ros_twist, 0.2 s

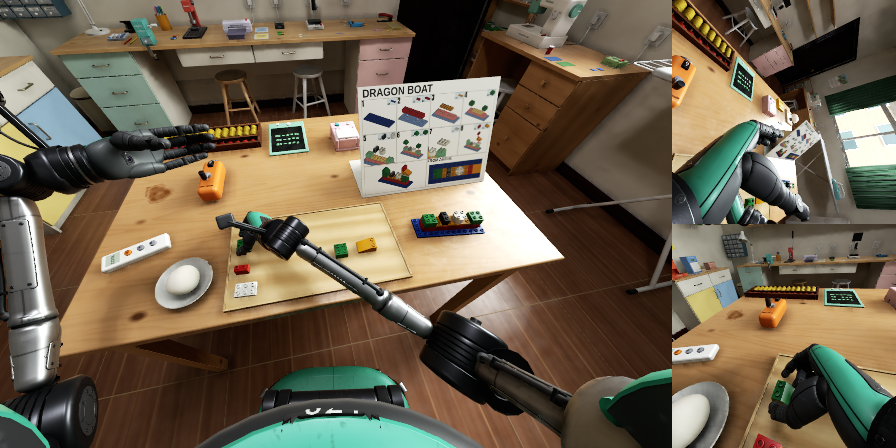R 456 223 36, -8 63 -77, 99 13 0, 25, tips 15 19 124, 15 75 125, 6 43 74, -10 40 66, -21 40 59. L 497 240 299, 0 -99 13, -93 5 37, 96, tips 15 12 123, 21 -106 124, 4 -106 125, -13 -107 122, -28 -104 102. Base. Head -2 44. Camera 142 -2 512, 61 -2 -79, -3 -100 1

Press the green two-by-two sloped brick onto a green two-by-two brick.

right_twist: {linear: {x: 0.002, y: 0.006, z: -0.049}, angular: {x: 0.00, y: 0.00, z: 0.00}}
right_gripper: {position: 0.022}
right_thumb: {thumb_x: -0.001, thumb_y: 0.018, thumb_z: 0.002}
right_index: {index_x: 0.001, index_y: -0.015, index_z: 0.000}
right_middle: {middle_x: 0.000, middle_y: 0.000, middle_z: 0.000}
right_ring: {ring_x: 0.000, ring_y: 0.000, ring_z: 0.000}
right_little: {little_x: 0.000, little_y: 0.000, little_z: 0.000}
left_twist: {linear: {x: 0.000, y: 0.000, z: 0.000}, angular: {x: 0.00, y: 0.00, z: 0.00}}
left_gripper: {position: 0.096}
left_thumb: {thumb_x: 0.000, thumb_y: 0.000, thumb_z: 0.000}
left_index: {index_x: 0.000, index_y: 0.000, index_z: 0.000}
left_middle: {middle_x: 0.000, middle_y: 0.000, middle_z: 0.000}
left_ring: {ring_x: 0.000, ring_y: 0.000, ring_z: 0.000}
left_little: {little_x: 0.000, little_y: 0.000, little_z: 0.000}
cmd_vel: {linear: {x: 0.000, y: 0.000}, angular: {z: 0.00}}
head: {pan: 0.00, tilt: 0.00}
